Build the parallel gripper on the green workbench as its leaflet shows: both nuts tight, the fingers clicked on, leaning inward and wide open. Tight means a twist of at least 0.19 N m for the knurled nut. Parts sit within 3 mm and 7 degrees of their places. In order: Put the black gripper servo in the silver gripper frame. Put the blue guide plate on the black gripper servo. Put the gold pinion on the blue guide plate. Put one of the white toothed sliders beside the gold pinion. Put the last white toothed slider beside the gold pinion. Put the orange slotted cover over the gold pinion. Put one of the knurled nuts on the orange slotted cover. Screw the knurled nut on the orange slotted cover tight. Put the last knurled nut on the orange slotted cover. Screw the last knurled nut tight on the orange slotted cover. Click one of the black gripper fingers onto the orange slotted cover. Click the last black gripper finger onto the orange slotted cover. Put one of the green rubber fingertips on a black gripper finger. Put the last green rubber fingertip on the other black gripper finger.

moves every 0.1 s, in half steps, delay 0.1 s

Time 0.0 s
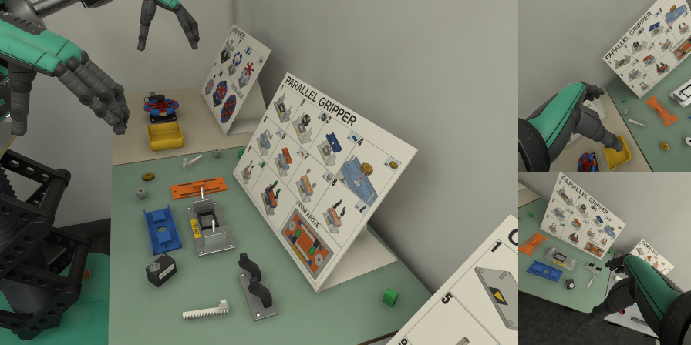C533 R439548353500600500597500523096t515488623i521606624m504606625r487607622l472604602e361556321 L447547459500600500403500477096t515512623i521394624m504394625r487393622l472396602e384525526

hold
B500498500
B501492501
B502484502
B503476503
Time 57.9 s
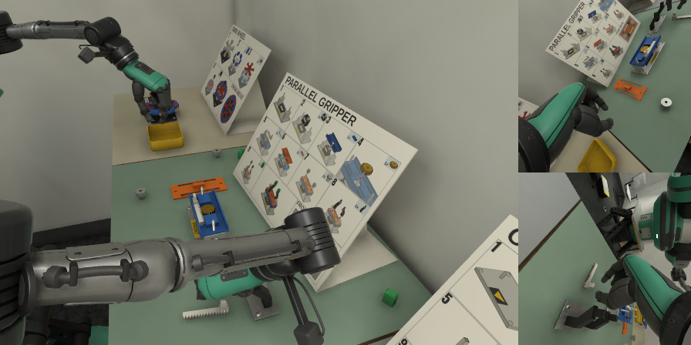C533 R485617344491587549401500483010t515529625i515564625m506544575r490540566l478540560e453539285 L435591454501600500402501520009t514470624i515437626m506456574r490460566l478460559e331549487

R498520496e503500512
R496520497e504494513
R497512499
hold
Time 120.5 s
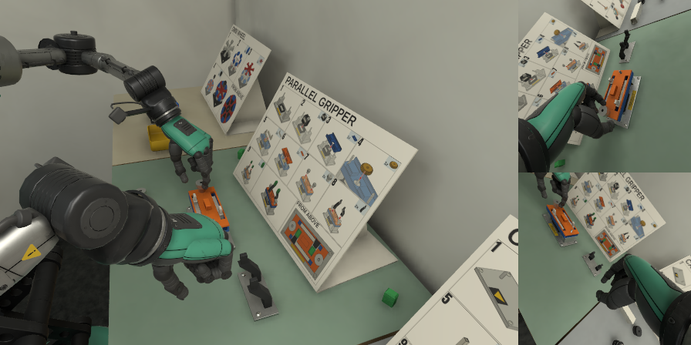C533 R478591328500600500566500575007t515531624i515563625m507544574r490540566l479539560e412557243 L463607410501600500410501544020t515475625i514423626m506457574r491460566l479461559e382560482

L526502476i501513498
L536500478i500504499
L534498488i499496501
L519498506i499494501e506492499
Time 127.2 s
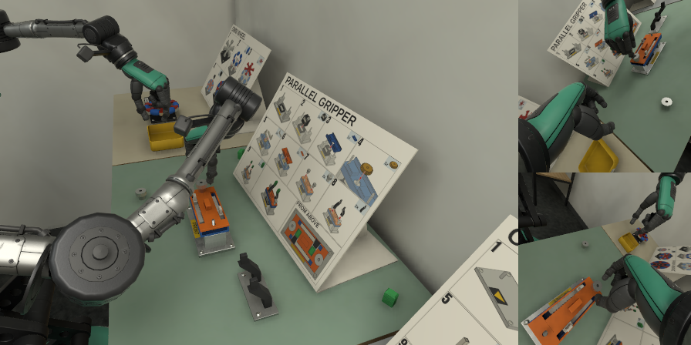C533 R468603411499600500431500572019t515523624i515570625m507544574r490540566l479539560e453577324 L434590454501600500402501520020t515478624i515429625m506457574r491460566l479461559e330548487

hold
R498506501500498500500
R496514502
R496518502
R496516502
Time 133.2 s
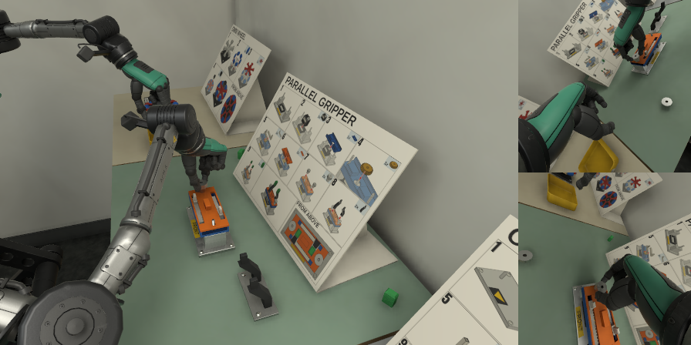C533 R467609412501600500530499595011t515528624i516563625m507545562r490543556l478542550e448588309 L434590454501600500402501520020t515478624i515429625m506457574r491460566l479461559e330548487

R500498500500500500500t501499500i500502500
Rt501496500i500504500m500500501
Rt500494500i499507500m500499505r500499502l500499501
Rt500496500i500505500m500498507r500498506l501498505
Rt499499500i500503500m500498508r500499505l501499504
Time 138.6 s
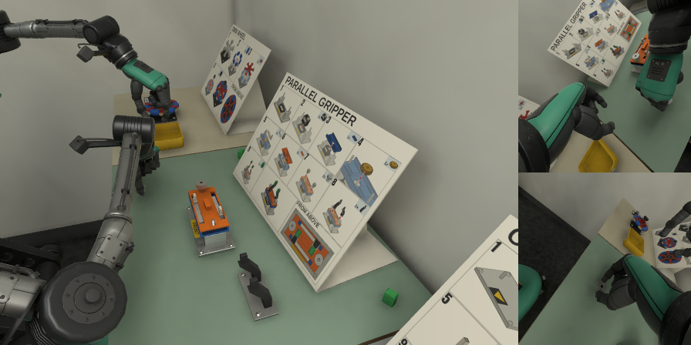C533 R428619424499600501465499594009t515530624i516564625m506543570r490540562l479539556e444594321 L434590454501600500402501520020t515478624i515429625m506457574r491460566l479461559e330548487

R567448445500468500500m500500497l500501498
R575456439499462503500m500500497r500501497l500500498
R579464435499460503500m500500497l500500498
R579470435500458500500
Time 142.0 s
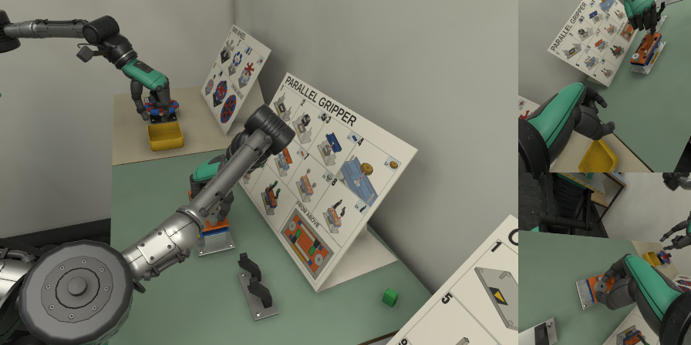C533 R476608385499600501410498543011t515529624i515565625m506545563r490542556l478542551e455575310 L434590454501600500402501520020t515478624i515429625m506457574r491460566l479461559e330548487

Rt500498500i500502500
hold
Rt500498500m500499503r500499502l500499501
Rt500499500m500499506r500498503l501497503
R499500503499500498500i500501500r500499506l501498505
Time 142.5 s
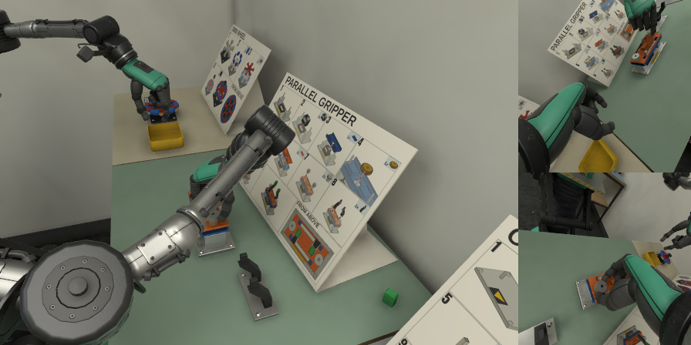C533 R476608385499600501410498543015t515526624i515567625m506545563r490541557l478542551e455575310 L434590454501600500402501520020t515478624i515429625m506457574r491460566l479461559e330548487

R501500506l500499503
R504500513499500498500m500500502r500500503l500500502
R505500520m500500502r500500502l500500502
R491500527m500500502r500500502
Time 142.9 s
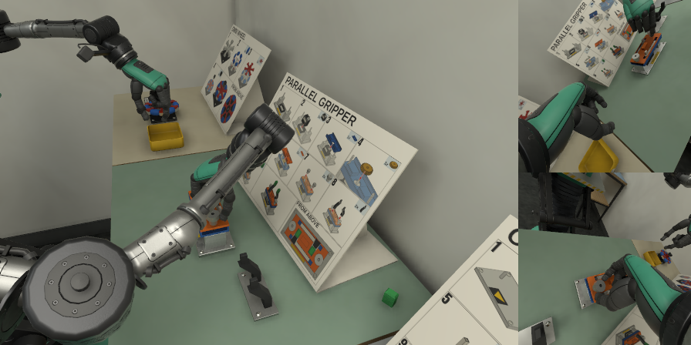C533 R477608386500600501410499543016t515526624i515568625m506544569r490540562l478539555e455575312 L434590454501600500402501520020t515478624i515429625m506457574r491460566l479461559e330548487

R476498523m500500502r500500502
R480498501m500500502r500500502l501500502
R491498482m500500502r500500502
R495500476m500500502
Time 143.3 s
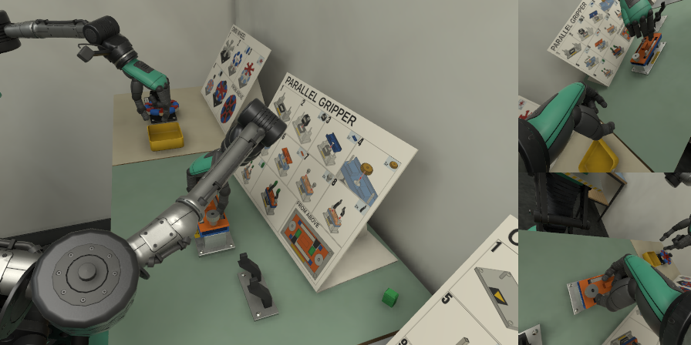C533 R474608390500600500410500543017t513524625i515568625m507544571r490540565l478539558e455575314 L434590454501600500402501520020t515478624i515429625m506457574r491460566l479461559e330548487

R495500476t506502500l500500501
R491500478t509502500m500500502
R484500481t512505500
R480500485t513508500
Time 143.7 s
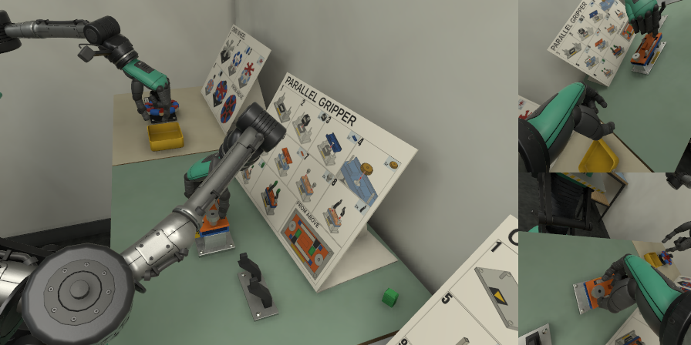C533 R474609386500600501409500542022t508519624i515568625m507544573r490540566l479539559e454576309 L435590454501600500402501520020t515478624i515429625m506457574r491460566l479461559e330548487

R482498486t510512499
R502498481t505513498
R523500475t500507499
R537500475t496499500
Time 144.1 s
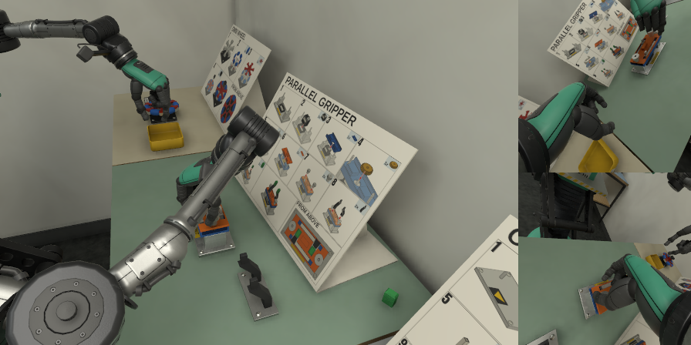C533 R471608383500600501410500543015t520526624i515568625m507544574r490540566l479539559e454577306 L434590454501600500402501520020t515478624i515429625m506457574r491460566l479461559e330548487

R538498482t495496501
R523498502
R508500521t498498500
R502500526i499500500
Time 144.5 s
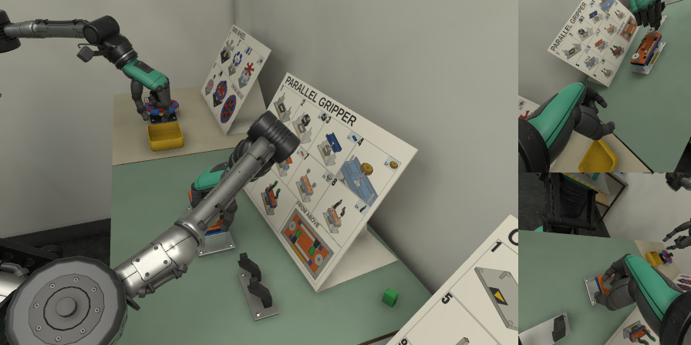C533 R478608379499600501410499543014t516526624i516568625m507544574r490540566l479539559e454576307 L434590454501600500402501520020t515478624i515429625m506457574r491460566l479461559e330548487

R504500527t499499500
R512500521i498497500
R517500516i499494499
R519500511i500492499
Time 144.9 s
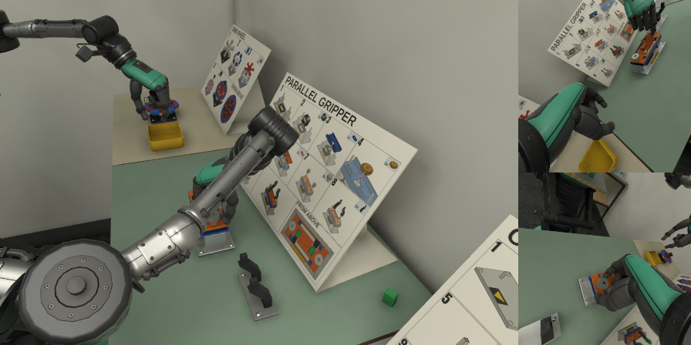C533 R479608384499600501409499542018t515525624i515574626m507544574r490540566l479539559e455575311 L434590454501600500402501520020t515478624i515429625m506457574r491460566l479461559e330548487

R512500512i500491499
R495500518i501491499e502492508
R476500523i501492499
R465498524i500498500
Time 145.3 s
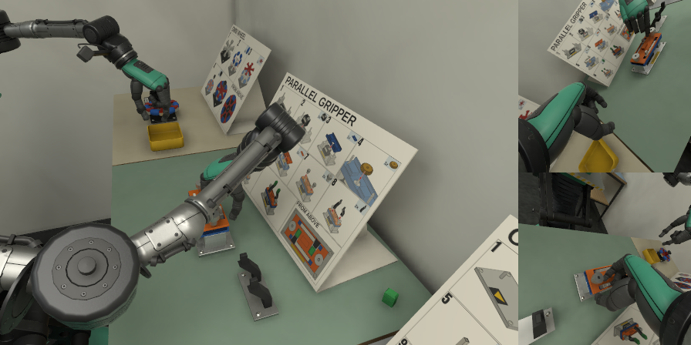C533 R480609387500600500410499543015t515525624i515567625m507544574r490540566l479539559e455573315 L434590454501600500402501520020t515478624i515429625m506457574r491460566l479461559e330548487

R463498516i500503500
R476500496
R490500480
R497500475
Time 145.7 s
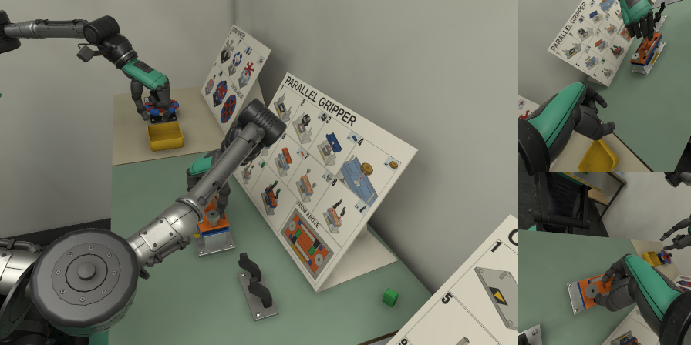C533 R474608390500600501410500543016t513524624i515567625m507544574r490540566l479539559e455575313 L434590454501600500402501520020t515478624i515429625m506457574r491460566l479461559e330548487

R497500475t506501500
R489500478t509503500
R484500481t511506500
R480500485t511509499
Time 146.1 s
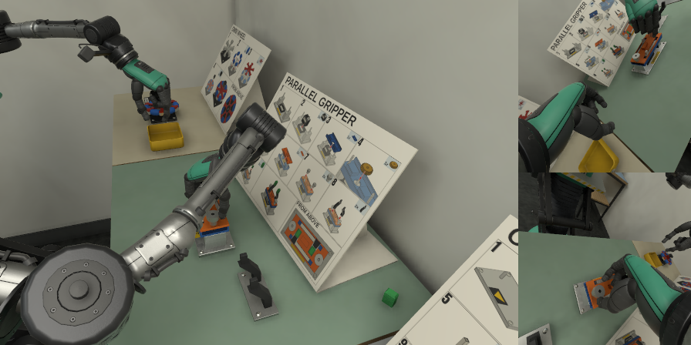C533 R474608386500600501410500543022t508518624i515568625m507544574r490540566l479539559e454576309 L435590454501600500402501520020t515478624i515429625m506457574r491460566l479461559e330548487

R482498486t509513499
R503498483t504513498
R526500476t500507499
R537500475t496499500
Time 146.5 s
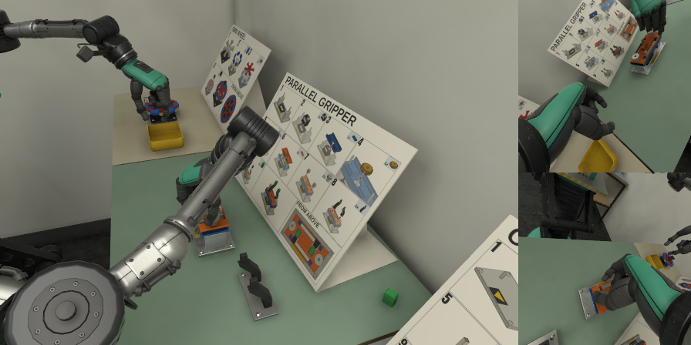C533 R471608382500600501410500543012t520528624i515568625m507544574r490540566l479539559e454577305 L434590454501600500402501520020t515478624i515429625m506457574r491460566l479461559e330548487

R536500482t495495501
R521500503
R508498521
R503498525t499499500
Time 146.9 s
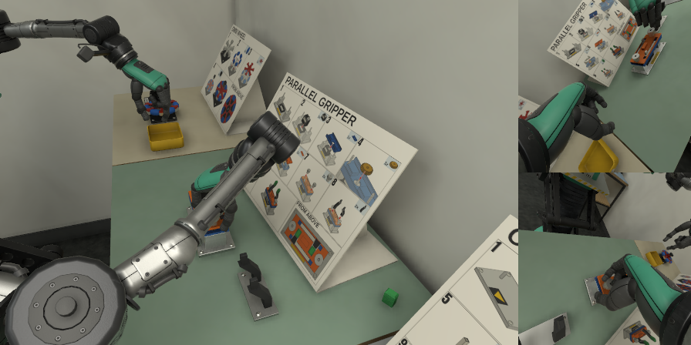C533 R478609379499600501410499543014t516526624i516567625m507544574r490540566l479539559e454575306 L434590454501600500402501520020t515478624i515429625m506457574r491460566l479461559e330548487

R506498526
R513500522i498497500
R517500516i499494499
R519500511
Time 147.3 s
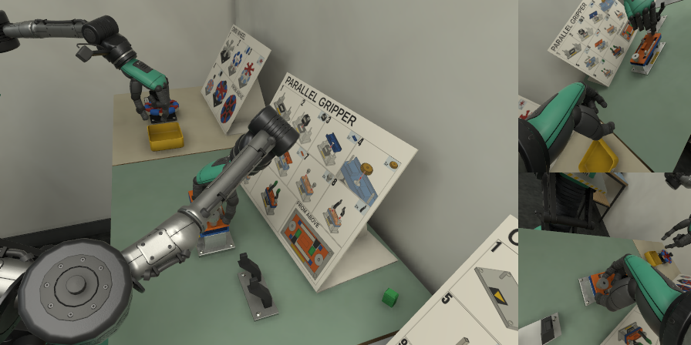C533 R479608384499600500409499542018t515526624i515574626m507544574r490540566l479539559e455574311 L434590454501600500402501520020t515478624i515429625m506457574r491460566l479461559e330548487

R512500512i500491499
R495500518i501491499
R476500523i501492499
R465500524i500498499
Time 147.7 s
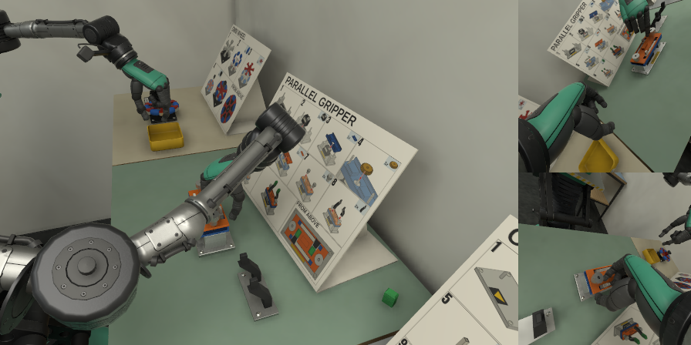C533 R481609387500600501410499543015t515525624i515567625m507544574r490540566l479539559e455573315 L434590454501600500402501520020t515478624i515429625m506457574r491460566l479461559e330548487

R463498516i500502500
R476498496i500504501
R490500480e500500473
R497500475
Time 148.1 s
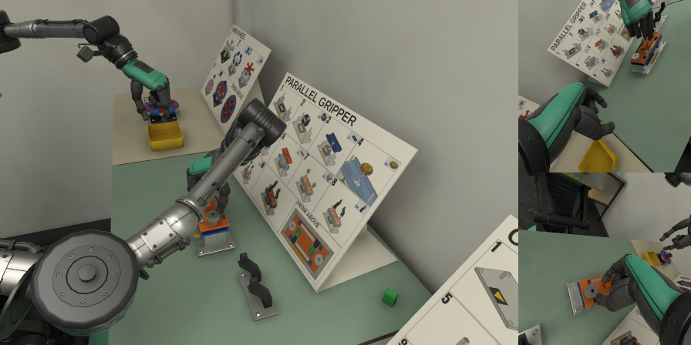C533 R474608390500600500410500543015t514525624i515566625m507544574r490540566l479539559e455576314 L434590454501600500402501520020t515478624i515429625m506457574r491460566l479461559e330548487

R497500475t506501501
R489500478t509502501
R484500481t511505500
R480500485t512509499
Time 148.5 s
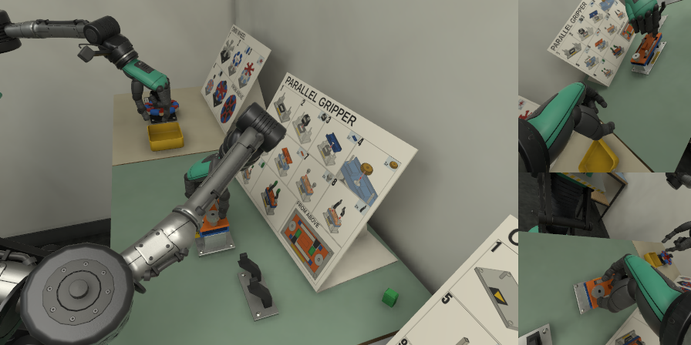C533 R474608386500600501410500543022t508519625i515568626m507544574r490540566l479539559e455576309 L435590454501600500402501520020t515478624i515429625m506457574r491460566l479461559e330548487

R482500486t510512498
R502498481t505512498
R525498474t500506499
R538500477t496499501
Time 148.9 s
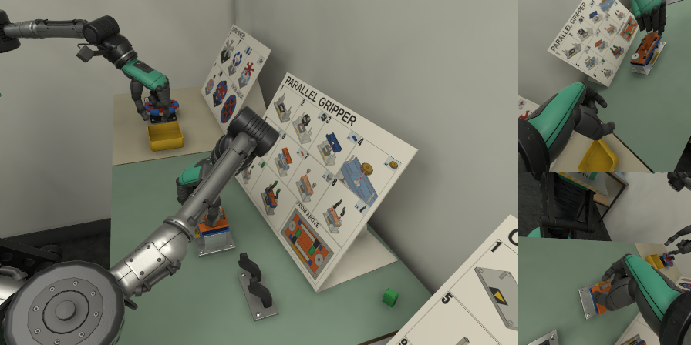C533 R471608383500600501410500543015t520526624i515568626m507544574r490540566l479539559e454577305 L434590454501600500402501520020t515478624i515429625m506457574r491460566l479461559e330548487

R537500484t495496501
R521500503t496496501
R508498521
R502498526
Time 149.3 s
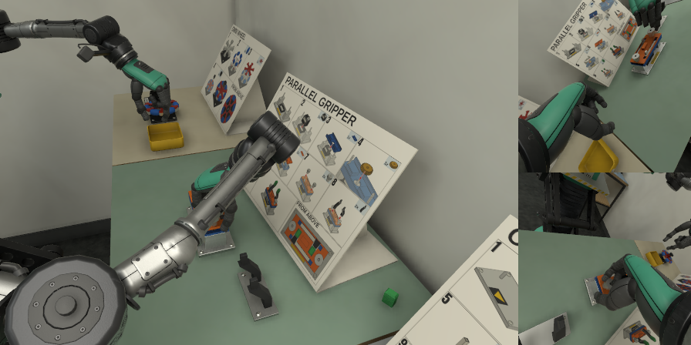C533 R478609379499600501410499543015t516526625i516568626m507544574r490540566l479539559e455575306 L434590454501600500402501520020t515478624i515429625m506457574r491460566l479461559e330548487

R504498527t499500500
R512500521i498497499
R517500516i498495499
R519500511i499493498
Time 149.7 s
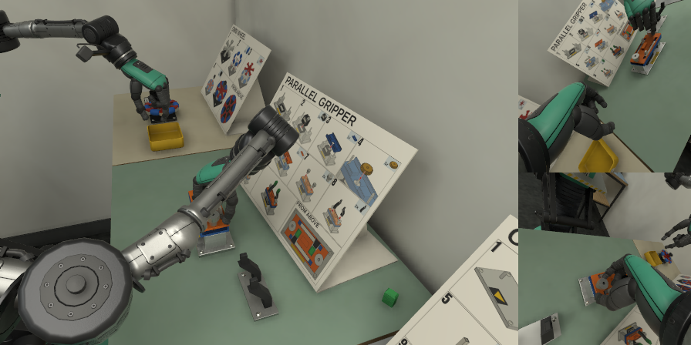C533 R479608384499600500409499542018t515525625i515574626m507544574r490540566l479539559e455574311 L434590454501600500402501520020t515478624i515429625m506457574r491460566l479461559e330548487

R514500511i500491498
R495500518i501491498
R480500523i501492499
R483500515i500498500
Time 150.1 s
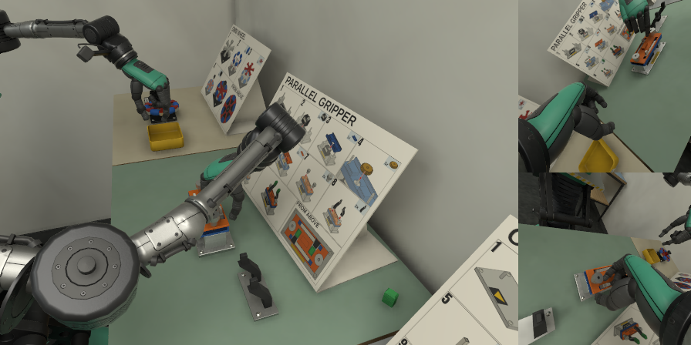C533 R481608387500600501410499543015t515525625i515567625m507544574r490540566l479539559e455573315 L434590454501600500402501520020t515478624i515429625m506457574r491460566l479461559e330548487

Ri500502501
Ri500503501
Ri500503501
R496498502
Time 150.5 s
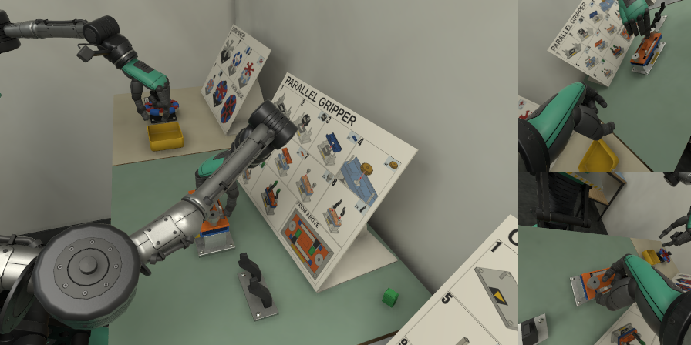C533 R478608389500600501410500543015t515525625i515567625m507544574r490540566l479539559e455574315 L434590454501600500402501520020t515478624i515429625m506457574r491460566l479461559e330548487

R479498508i500501500
R469498513503500501500
R478498509
hold
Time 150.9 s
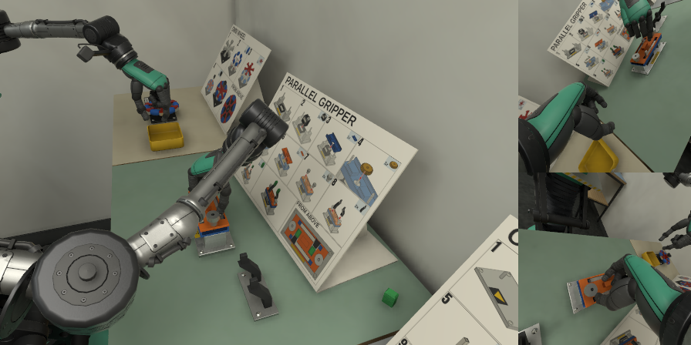C533 R474608391500600502410499543015t515525625i515568626m507544574r490540566l479539559e455575315 L434590454501600500402501520020t515478624i515429625m506457574r491460566l479461559e330548487

hold
R499500498
R498498487
R498498479t501500499
R498500474
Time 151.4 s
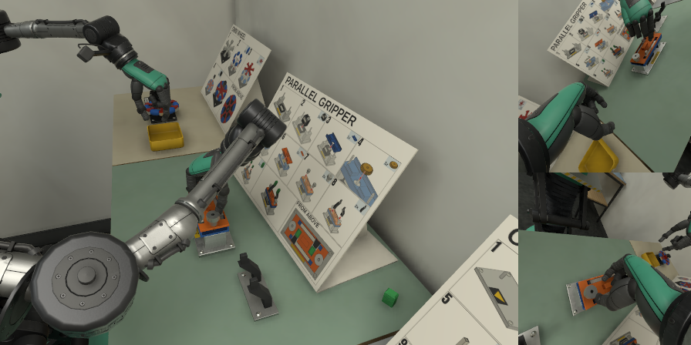C533 R474608391499600502410499543016t514525625i515568626m507544574r490540566l479539559e454576313 L434590454501600500402501520020t515478624i515429625m506457574r491460566l479461559e330548487

R497500475t506500500
R491498478t510501501
R486498480t512504500
R479500484t513507500
